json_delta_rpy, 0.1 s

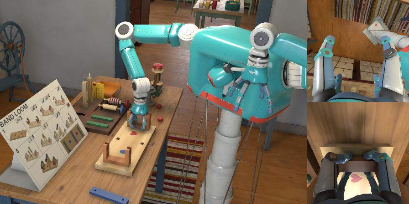R 273 -321 34, 2 2 -100, 23 97 2, 41, tips 0 -27 121, 28 0 121, 0 28 121, -28 0 121. L 348 270 434, 0 0 -100, 0 -100 0, 126, tips 0 73 123, 73 0 123, 0 -73 123, -73 0 123. Base. Camera 1258 754 915, -63 -63 -46, -73 68 6

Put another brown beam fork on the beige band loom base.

{"right": {"grip": 0.21, "thumb": {"thumb_x": 0.0, "thumb_y": -11.0, "thumb_z": 7.5}, "index": {"index_x": 15.0, "index_y": -1.0, "index_z": 16.0}, "middle": {"middle_x": 0.0, "middle_y": 15.0, "middle_z": 17.0}, "ring": {"ring_x": -15.0, "ring_y": -1.0, "ring_z": 16.0}}}
